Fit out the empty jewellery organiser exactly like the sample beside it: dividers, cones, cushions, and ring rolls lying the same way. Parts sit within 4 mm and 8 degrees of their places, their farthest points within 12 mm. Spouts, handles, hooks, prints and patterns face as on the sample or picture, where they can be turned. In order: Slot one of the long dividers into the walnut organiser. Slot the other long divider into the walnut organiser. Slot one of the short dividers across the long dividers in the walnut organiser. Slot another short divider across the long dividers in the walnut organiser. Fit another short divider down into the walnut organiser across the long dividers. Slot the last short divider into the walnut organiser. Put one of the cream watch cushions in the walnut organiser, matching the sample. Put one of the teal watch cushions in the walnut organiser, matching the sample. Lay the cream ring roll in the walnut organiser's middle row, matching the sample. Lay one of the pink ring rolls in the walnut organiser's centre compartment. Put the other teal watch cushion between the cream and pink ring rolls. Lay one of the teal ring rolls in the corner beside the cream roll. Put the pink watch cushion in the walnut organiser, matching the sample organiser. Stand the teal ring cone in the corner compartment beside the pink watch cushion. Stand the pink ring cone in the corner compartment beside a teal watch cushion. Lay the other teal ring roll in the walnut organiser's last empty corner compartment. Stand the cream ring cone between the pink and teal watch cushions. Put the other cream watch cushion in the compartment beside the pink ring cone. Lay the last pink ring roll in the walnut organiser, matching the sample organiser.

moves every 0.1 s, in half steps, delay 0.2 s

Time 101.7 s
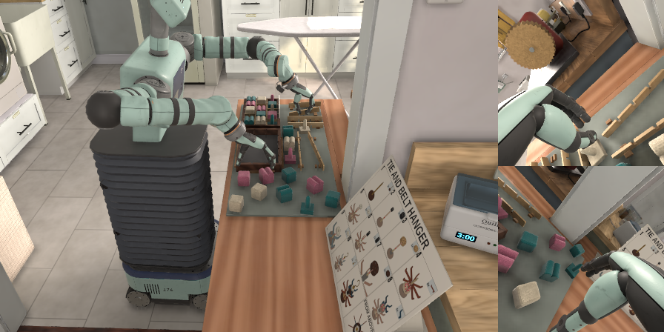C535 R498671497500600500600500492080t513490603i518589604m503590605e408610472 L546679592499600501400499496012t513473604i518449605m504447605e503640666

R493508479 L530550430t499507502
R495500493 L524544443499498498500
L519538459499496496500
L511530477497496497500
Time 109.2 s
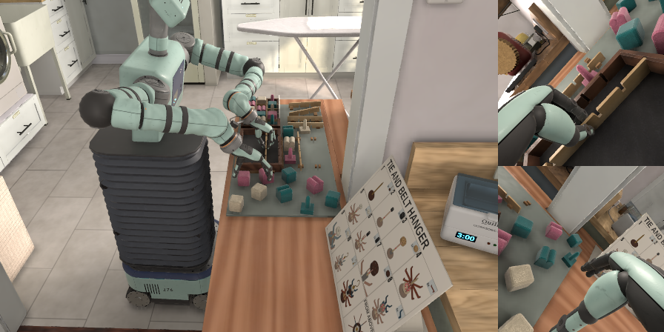C535 R496675490500600500600500492080t513490603i518589604m503590605e405609473 L509702574507600495401508513000t513466604i518455605m504455604e499658652

Lt500501500i501500500m500499500
Li502499500
Lt501501500i501498500m500498500
Lt500502500i500497500m500497500
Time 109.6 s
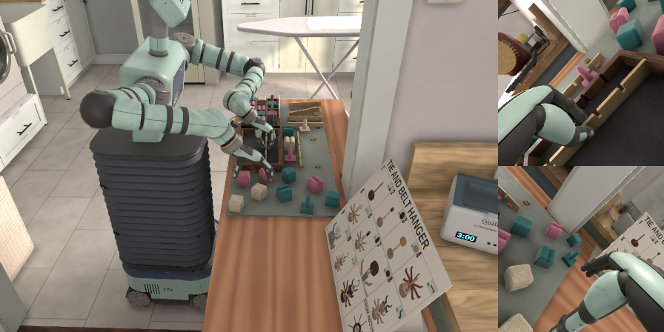C535 R496675490500600500600500492080t513490603i518589604m503590605e405610473 L509702573507600495401508514000t512468604i517454605m503455605e499658652

Lt500506500i500494500m500494500
L498496501t500507500i500494500m500494500
L496484501t500505500i500496500
L499472503
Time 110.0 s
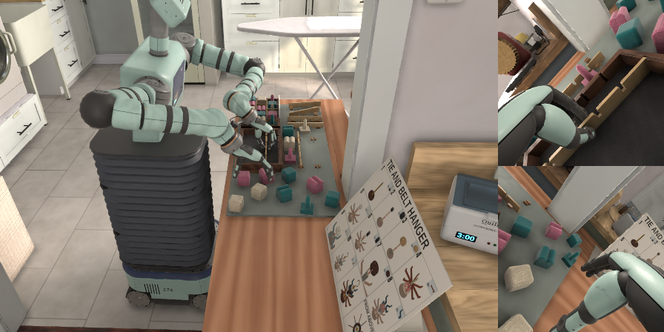C535 R496675490500600500600500492080t513490603i518589604m503590605e404609473 L509702574507600495401508514006t513470604i518451605m503451604e499658652

L511454502500498500500
L528442501501496502500
L559454498501496504500m500499501
L584476498501496504500
